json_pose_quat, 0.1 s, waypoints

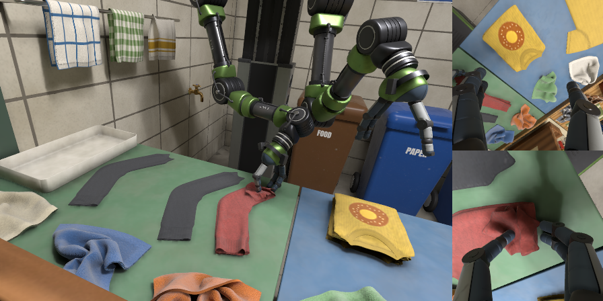R 396 166 822, 11 -8 -99, -80 58 -14, 40, tips 0 -29 145, 12 28 146, -12 28 147. L 483 435 1082, 12 12 -99, 71 69 17, 126, tips 0 75 145, 12 -74 147, -12 -74 147. Base. Camera 1111 264 1273, -86 -29 -43, -36 93 8
{"right": {"position": [0.396, 0.166, 0.822], "rotation": [0.032, -0.454, 0.888, -0.063], "gripper": 0.040, "thumb": [0.000, -0.029, 0.145], "index": [0.012, 0.028, 0.146], "middle": [-0.012, 0.028, 0.147]}, "left": {"position": [0.483, 0.435, 1.082], "rotation": [0.033, 0.388, 0.917, 0.080], "gripper": 0.126, "thumb": [0.000, 0.075, 0.145], "index": [0.012, -0.074, 0.147], "middle": [-0.012, -0.074, 0.147]}, "base": [0.000, 0.000, 0.000]}

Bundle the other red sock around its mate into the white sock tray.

{"right": {"position": [0.397, 0.166, 0.822], "rotation": [0.030, -0.454, 0.888, -0.061], "gripper": 0.030, "thumb": [0.000, -0.024, 0.145], "index": [0.012, 0.024, 0.146], "middle": [-0.012, 0.022, 0.147]}, "left": {"rotation": [0.032, 0.386, 0.918, 0.082]}}
